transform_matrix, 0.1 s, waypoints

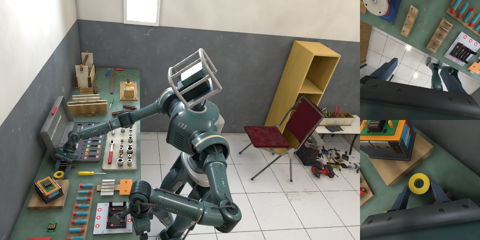R 679 -214 17, 43 44 -79, 72 -70 0, 55. L 415 421 273, 0 0 -100, 1 -100 0, 110. Base. Camera 576 962 1143, -36 -75 -56, -92 37 11
right matrix: 0.551 0.716 0.428 0.679 0.565 -0.698 0.440 -0.214 0.614 0.000 -0.789 0.017; gripper: 0.055
left matrix: 1.000 0.007 0.000 0.415 0.007 -1.000 -0.005 0.421 0.000 0.005 -1.000 0.273; gripper: 0.110
base: 0.000 0.000 0.000

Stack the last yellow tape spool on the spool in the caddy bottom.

right matrix: 0.551 0.716 0.429 0.678 0.565 -0.698 0.439 -0.214 0.614 0.001 -0.789 0.018; gripper: 0.057
left matrix: 1.000 0.000 0.000 0.415 0.000 -1.000 0.000 0.420 0.000 0.000 -1.000 0.272
